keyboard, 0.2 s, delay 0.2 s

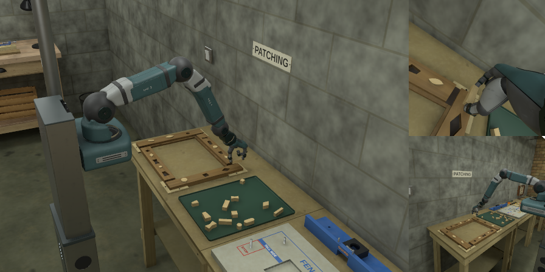R 160 1006 1726, -6 99 13, 93 0 37, 32, tips 15 14 124, 15 78 125, 7 44 69. Base. Camera 1073, 0 46 89, 100 0 0

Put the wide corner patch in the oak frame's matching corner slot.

> a2 f5 w3 q1 x15
